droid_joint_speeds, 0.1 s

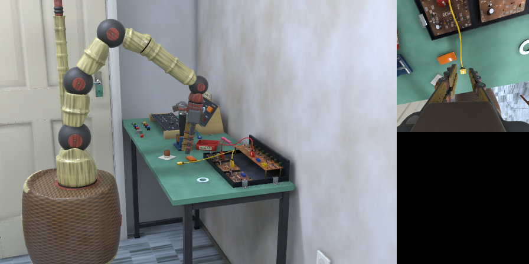R joints -10 7 19 102 2 62 9, 493 93 75, -17 -1 -99, 0 -100 1, 32. Torso joints 16. Base. Camera 343 -1860 707, 10 96 -27, 99 -10 0

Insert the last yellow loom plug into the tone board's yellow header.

[-0.01, 0.00, 0.10, 0.09, 0.01, -0.18, -0.17, 0.76, 0.000, 0.000, 0.000, 0.00]
